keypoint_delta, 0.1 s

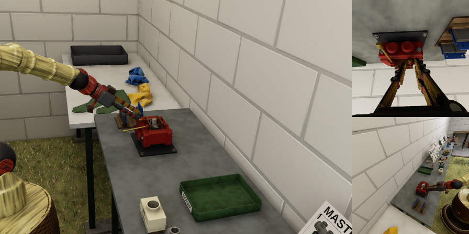R -135 623 1305, 76 60 26, -32 0 95, 26. Base. Camera 757, 3 43 90, 100 -7 0

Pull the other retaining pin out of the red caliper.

R502503501501499499501499499 B500500500
